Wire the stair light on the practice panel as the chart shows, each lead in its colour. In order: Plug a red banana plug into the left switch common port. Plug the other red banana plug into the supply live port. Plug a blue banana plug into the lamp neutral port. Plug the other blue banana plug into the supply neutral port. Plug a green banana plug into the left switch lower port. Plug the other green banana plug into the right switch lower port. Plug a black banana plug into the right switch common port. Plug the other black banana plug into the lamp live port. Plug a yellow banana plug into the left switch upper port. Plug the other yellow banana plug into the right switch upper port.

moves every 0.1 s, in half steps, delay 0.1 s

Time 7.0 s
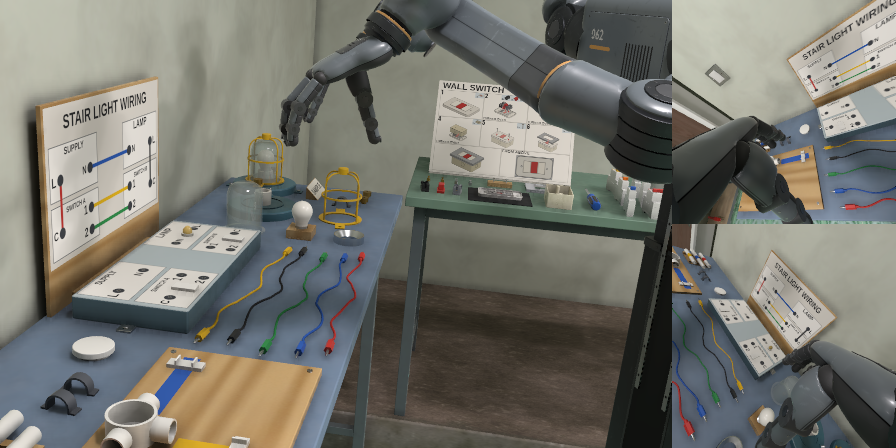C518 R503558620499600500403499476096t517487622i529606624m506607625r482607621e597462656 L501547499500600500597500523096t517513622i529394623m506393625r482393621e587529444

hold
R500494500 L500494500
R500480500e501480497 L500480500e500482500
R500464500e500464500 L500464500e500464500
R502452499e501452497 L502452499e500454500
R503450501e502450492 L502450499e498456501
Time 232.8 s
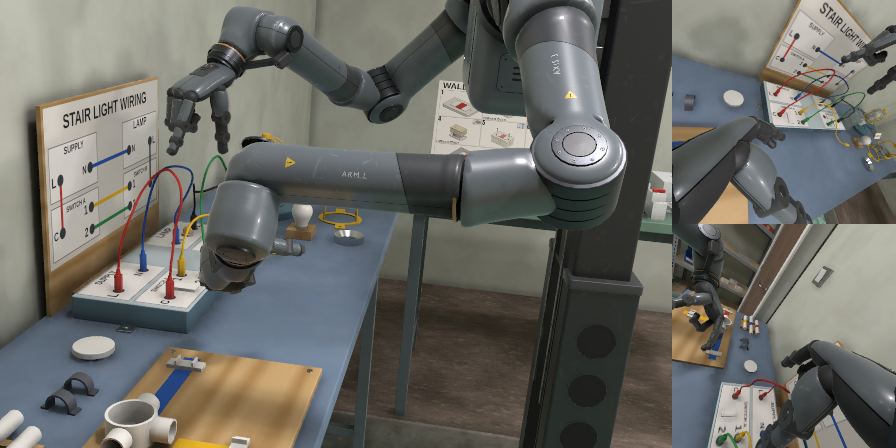C518 R447562541491599489437486423070t516487622i529602625m506544575r487540567e525548625 L480591489548541578584454472096t517513622i529394623m506393625r487460566e564540436

R509502518499512498500t500514502i499495500 L503492514500504509500t500486502i499512502m500507500
R518504534499520498500t500516499i499489500 L505488527500510518500t500482501i498516501m500512500
R524504549498528496500t501513495i499489498 L506482537503514526500t500487500m500512500e505502502
R527504556498534496500t500511489i499490493 L507478544503518530500t500489500i499509499m500512500e506504503
R531506558500536496500t500512486i499488486 L510478544503518530500t500488500i499511500m500512500
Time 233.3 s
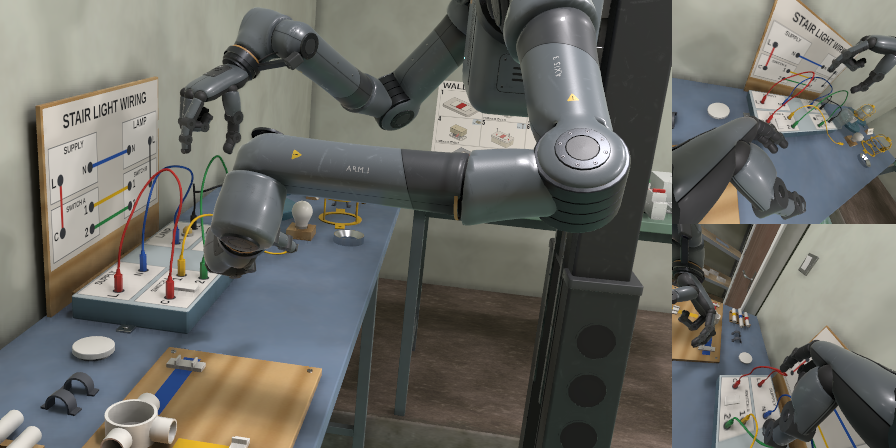C518 R451562549491599489424486436044t517506620i527589624m506544575r487540567e531552628 L480588495548547574588468464069t517494623i527411625m506407624r487460566e565541436

R531508558499536494500t500511490i499489487 L508478545503518530500t500484500i499513500m500512500
R528506557497536495500t500510495i499490492 L507478544503518530500t500487500i499512500m500512500
R528506557499536494500t500509498i499490497 L507478544502518533500t500491500i499511500m500512500
R528506557499536494500t500505499i499491499 L508478545502518533500t500499500i500505500m500511500
R528506557500536496500 L508478545503518530500t500499500i500504500m500505500
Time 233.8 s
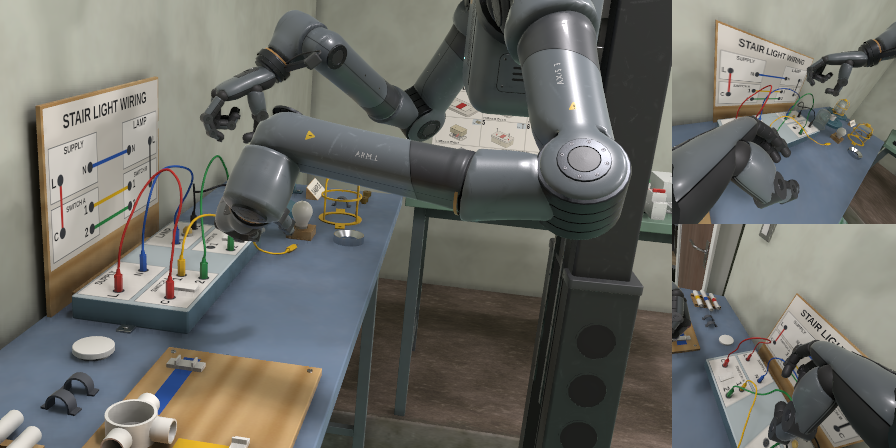C518 R460564565493599490407489466018t517523608i526571609m506544575r487540567e545558633 L483582507544560567585496448032t517476624i526429625m506426625r487460566e567544439

R530508556500536496500i499495500 L507478544503518530500t500501500i500501500m500500499
R531516558500536496500i500497500 L508478545503518530500t501493499i500505499m500502499r500500499
R528526557497536495500t500502500 L510480544503518530500t500499500i500501500m500502500r500500501
R528538557497536495500t500504500 L510480544504518532500t500495499i500503500m500503500r500499500
R529548559500536496500t500501500i500498499 L510478544504520532500t501488497i500506499m500506499r500499498
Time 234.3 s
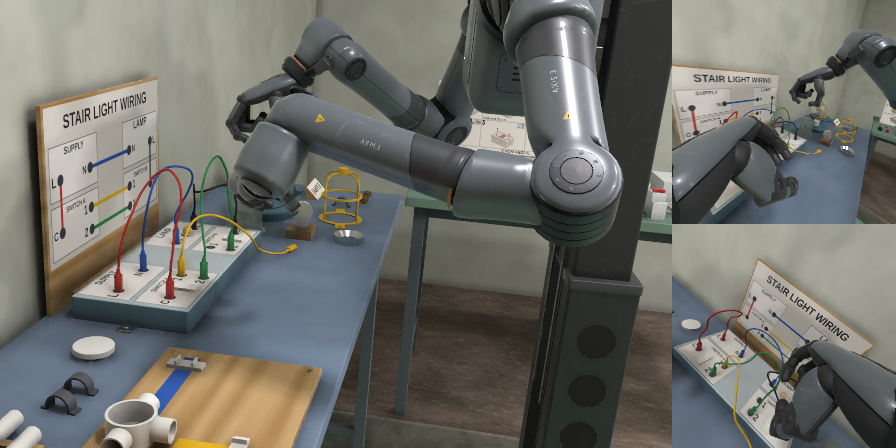C518 R468569581493599490400493500013t517525608i526565609m506544575r487540567e559561635 L485577519536570561573520434025t517474623i525433624m506431624r487460566e567547441

R529552559500536496500t501504499i500495498m500500497r500500498 L508478545503518530500t500502500i500499500m500500501r500500501
R528552557499536494500t500500499i500499500m500499500r500500501 L507478544501518531500r500500501
R530552556499536494500t500501500i500502501m500500501r500500501 L510480544501518531500
R530552556500536496500r500500501 L510480544504518532500m500499500
R529552559498536496500 L510480544504518532500
